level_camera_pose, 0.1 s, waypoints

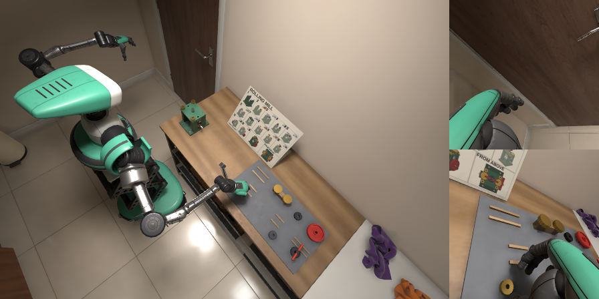R 160 1118 337, 0 100 0, 99 0 17, 35, tips 15 22 124, 24 72 125, 6 72 125, -10 40 66, -21 39 59. L -526 929 1151, 7 98 20, -34 21 -92, 96, tips 15 12 123, 21 -106 124, 4 -106 125, -13 -107 122, -28 -104 102. Base. Camera 1187, 7 88 46, 100 -7 0
R540779334500600500599500517035t500500500i500500500m500500500r500500500l500500500 L368732538507598520466521408096t500500500i500500500m500500500r500500500l500500500 B500500500

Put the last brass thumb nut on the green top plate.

R540786334500600500599500517036r500500499l500500499 L369732538
